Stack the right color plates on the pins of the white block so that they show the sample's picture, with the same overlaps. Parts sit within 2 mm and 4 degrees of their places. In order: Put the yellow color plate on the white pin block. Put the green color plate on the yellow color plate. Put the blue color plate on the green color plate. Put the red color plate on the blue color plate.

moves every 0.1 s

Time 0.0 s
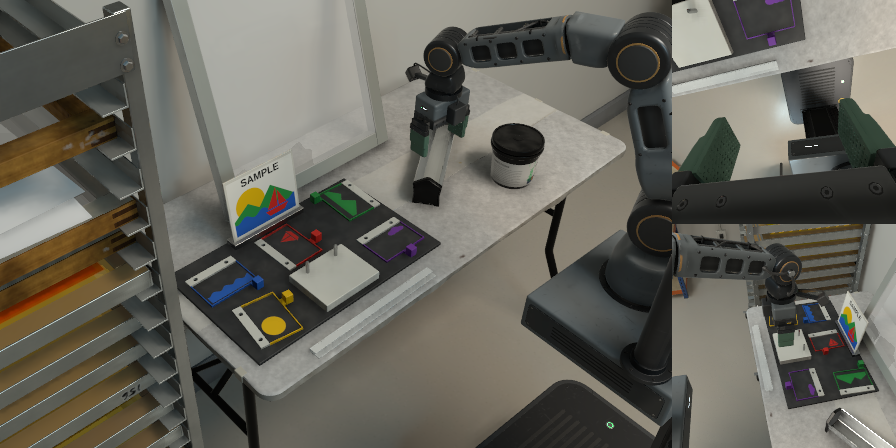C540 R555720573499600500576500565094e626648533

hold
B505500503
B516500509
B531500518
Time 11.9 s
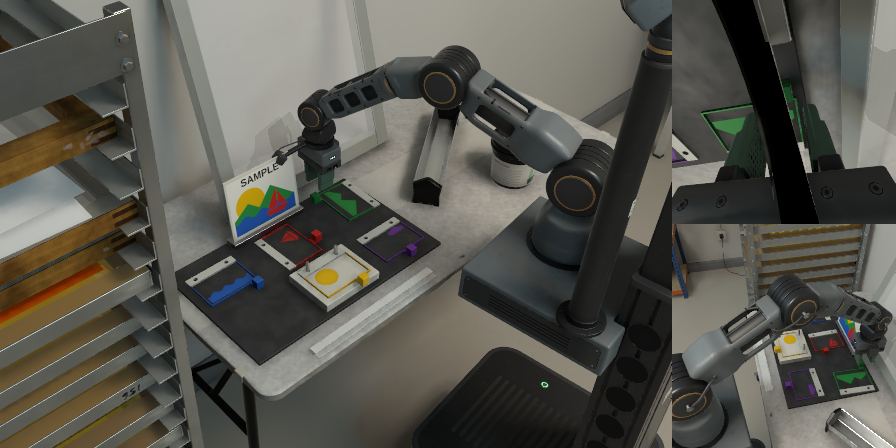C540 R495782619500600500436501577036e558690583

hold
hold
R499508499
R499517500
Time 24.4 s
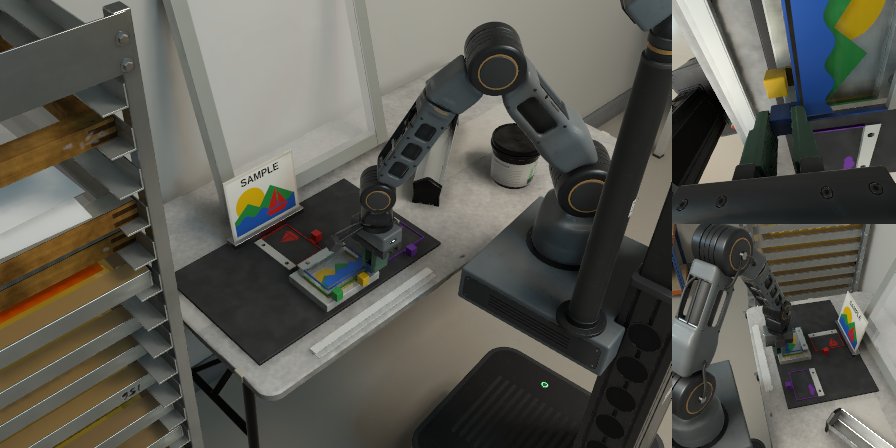C540 R525782550500600500432500573017e571661548

R500507500
R500506500
hold
R500501500
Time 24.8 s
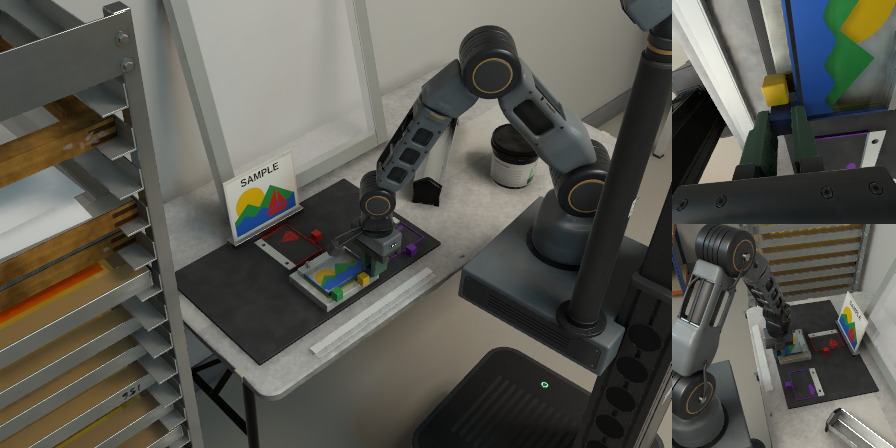C540 R525784550500600500432500573017e569662548

hold
hold
R500501500500500500510
R500501500500500500509
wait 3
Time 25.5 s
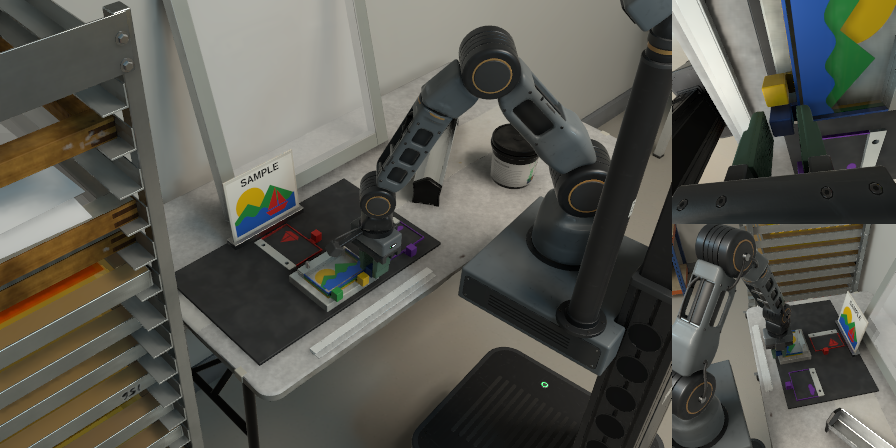C540 R525785550500600500432500573026e569662548

hold
R500496500500500500510
R500489500
R497486503
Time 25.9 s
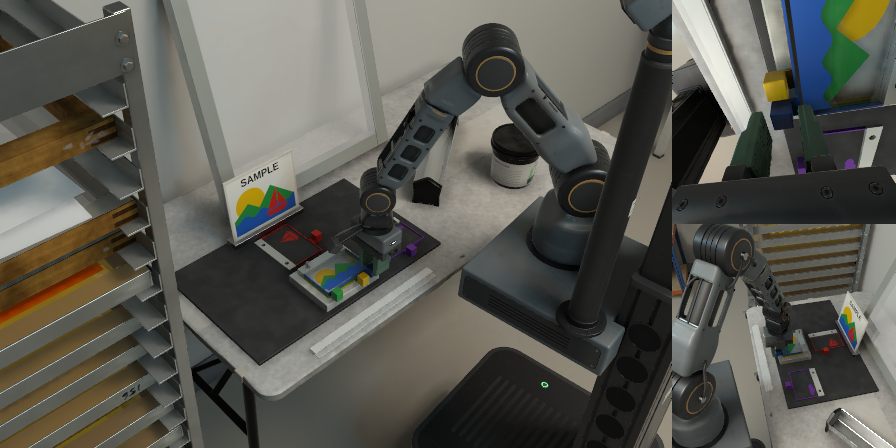C540 R525782550500600500432500573033e570661548

R493488508
R484492516
R474496526500499500500
R466500535
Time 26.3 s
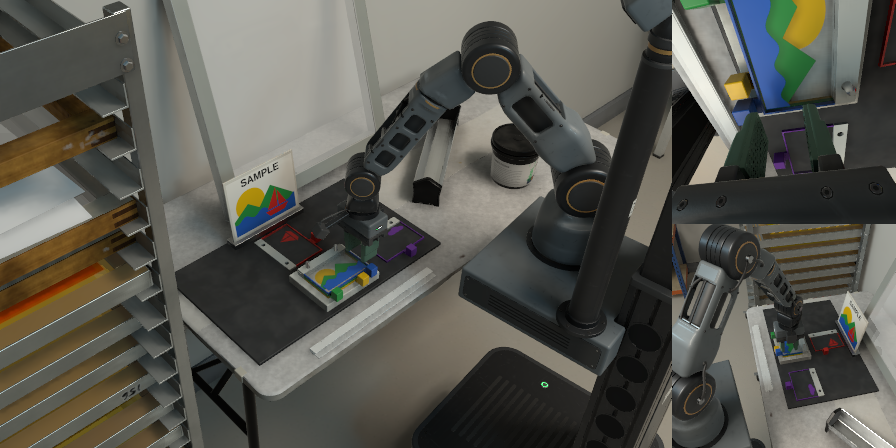C540 R516779558500600500431500573036e569662551

R460501542
R458501543500499500500
R460502542
R466503535
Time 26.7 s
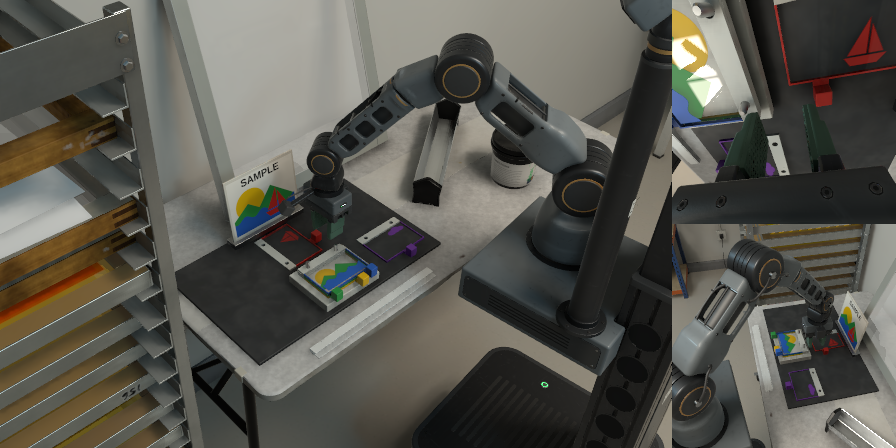C540 R499779576501600500431500572036e561672560

R475504526500500501500
R485503515
R494502507
R498501501
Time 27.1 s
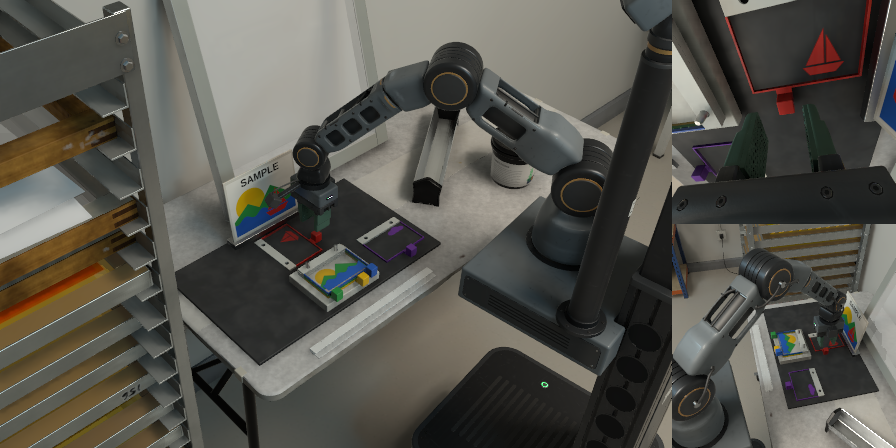C540 R493781582500600500431500572036e557679564

hold
hold
R500500500
hold
R500505500
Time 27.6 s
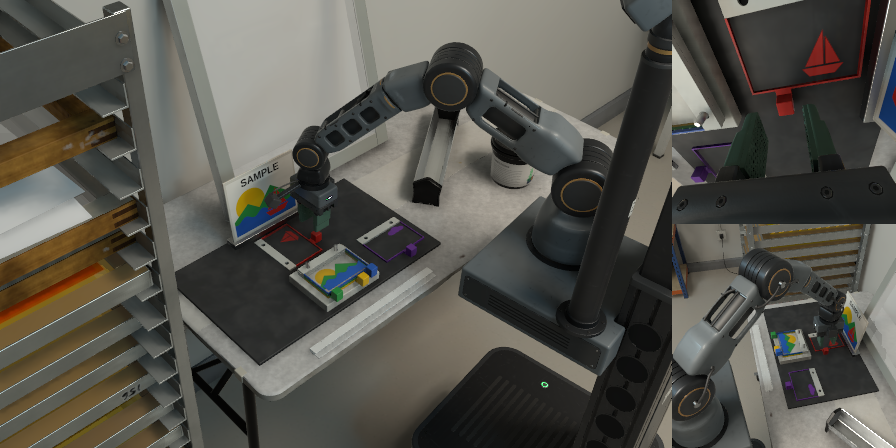C540 R493781582500600500431500572036e557679564

R499513500
R499519500
R500522500
R500518500500499500464
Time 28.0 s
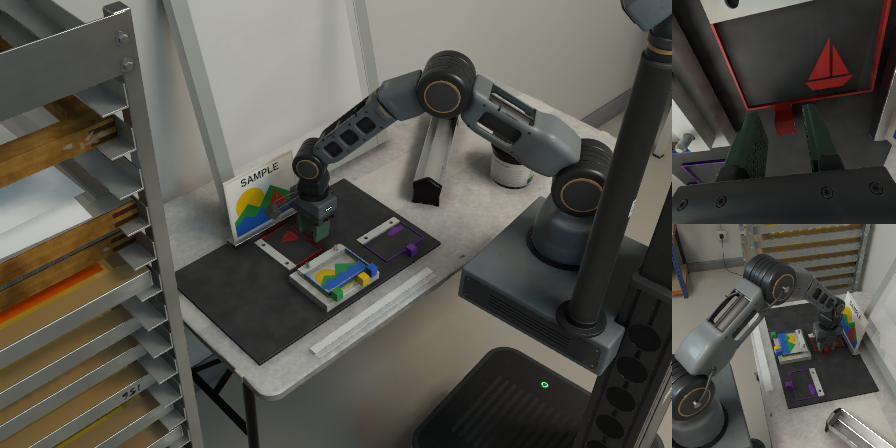C540 R493789582500600500431500572036e555683565

R500510500
R500504500
hold
hold
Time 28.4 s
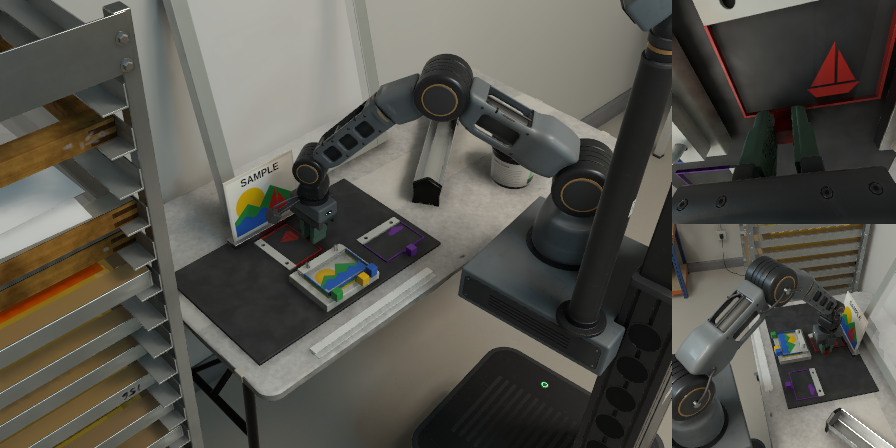C540 R492791582500600500430500572018e554685565

hold
hold
hold
R500492500
R500483500500501500500
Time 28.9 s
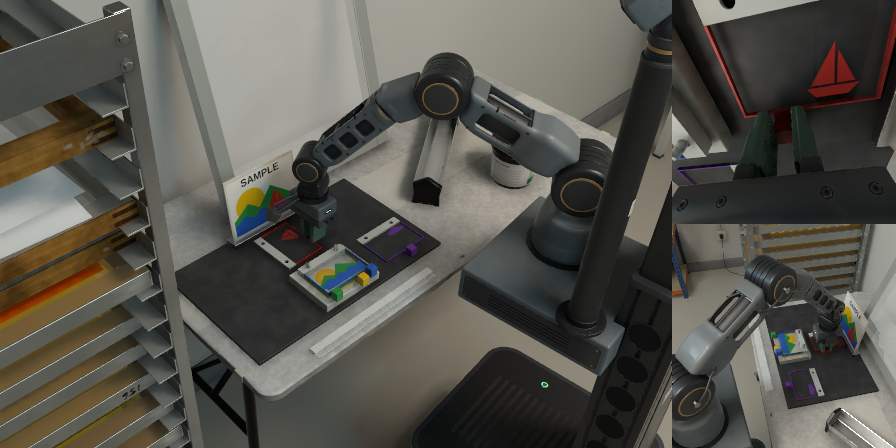C540 R492789582500600500430500572017e554684565

R501471499500502500500
R502463496500504500500
R506467488500511500500
R510477478500521500500
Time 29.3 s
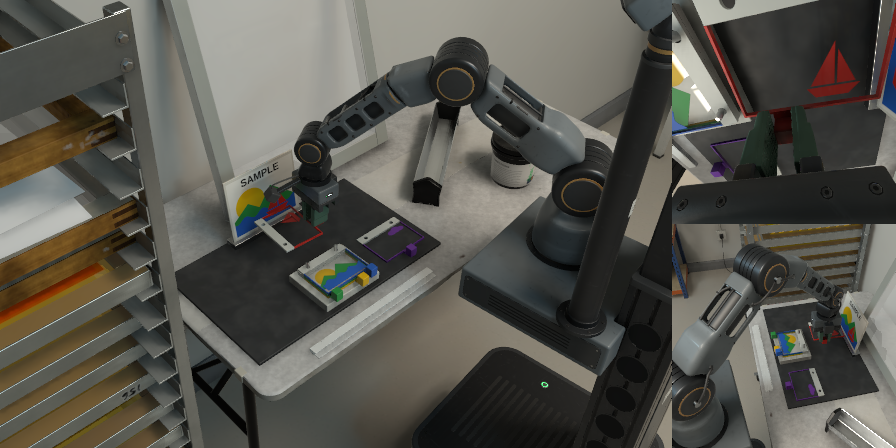C540 R494775578500600500440500580017e559675563

R514489467500531500500
R517496459500539500500
R518499455500544500500
R517500454500546500500
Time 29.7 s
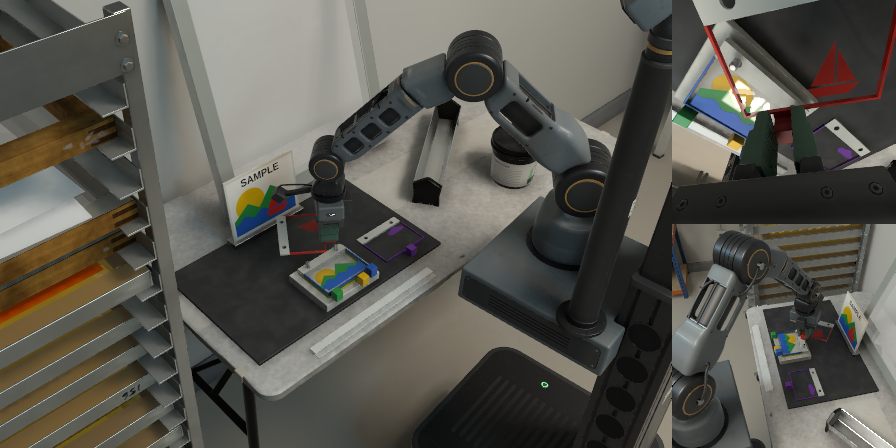C540 R502773560500600501496499600017e564668554

R515500455499547500500
R514500457499546500500
R512500461500542500500
R509500467500536500500
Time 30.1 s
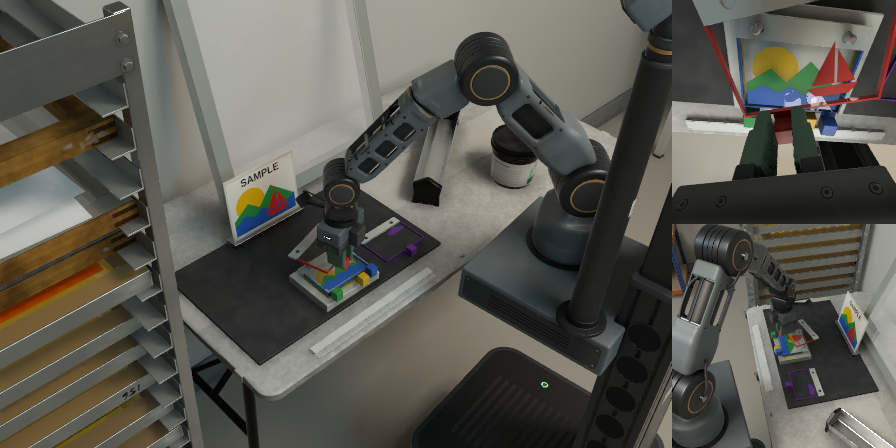C540 R508773542500600501557500582017e567664545

R506500478500526500500
R504499487500516500500
R502499494500508500500
hold
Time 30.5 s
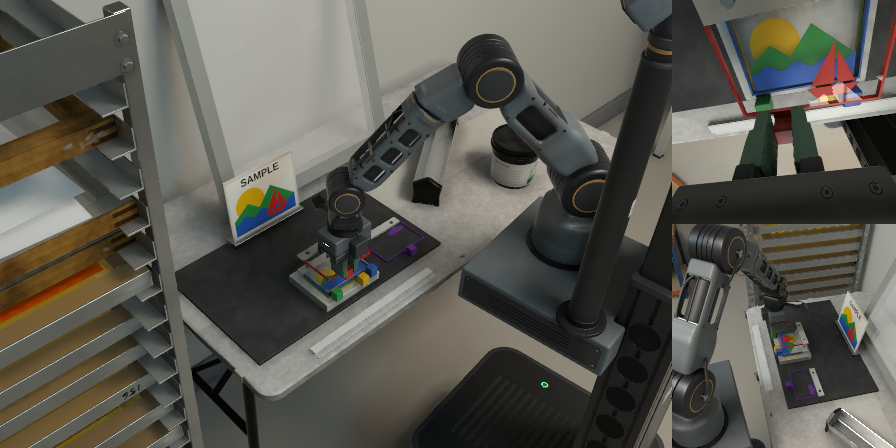C540 R509773537500600500573500568017e568663542

hold
hold
hold
R500508500499500501500
R501515500
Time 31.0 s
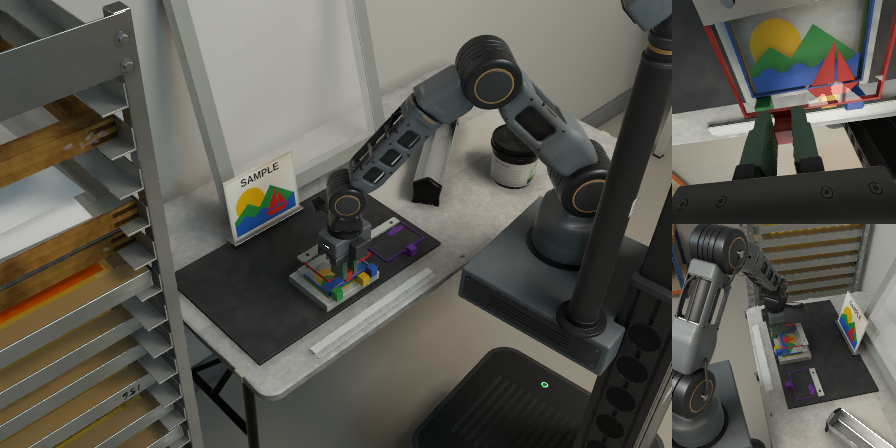C540 R509776537499600499573501568017e568664542

R501515500
R500510500
R500509500
R500509500
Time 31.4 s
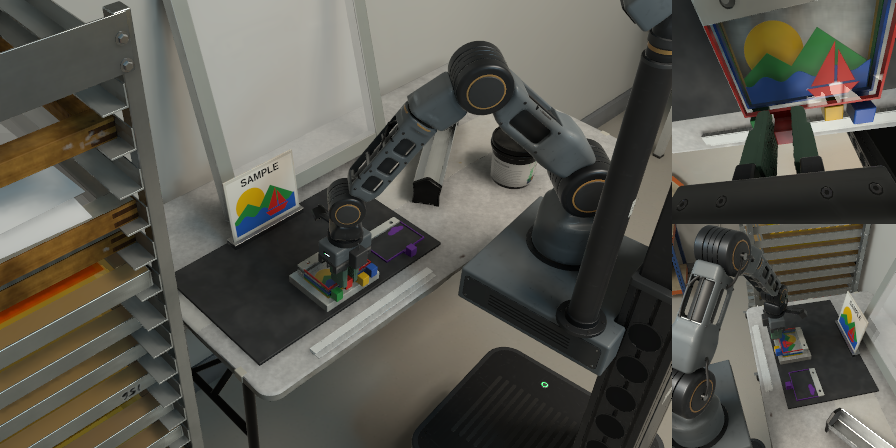C540 R509781537499600499573501568017e565666542

R500507500
R500504500
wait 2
R500501500500500500510
R500501500500500500509
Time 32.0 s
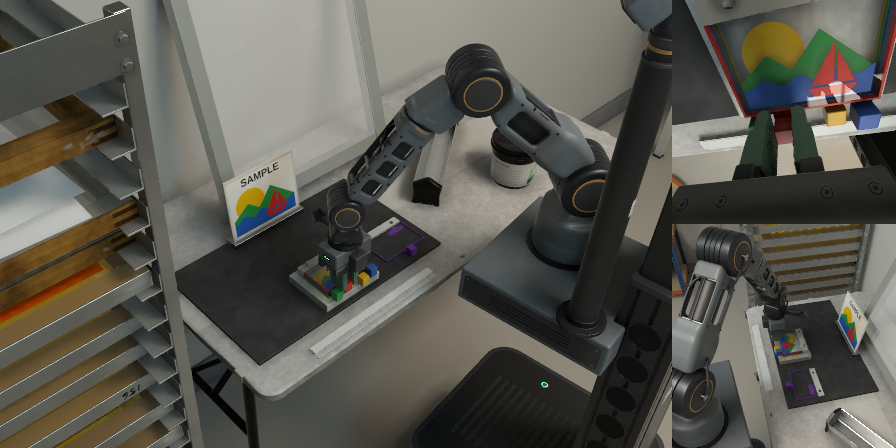C540 R509782537499600499573501568017e564668542

hold
hold
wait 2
R500499501
R500495501
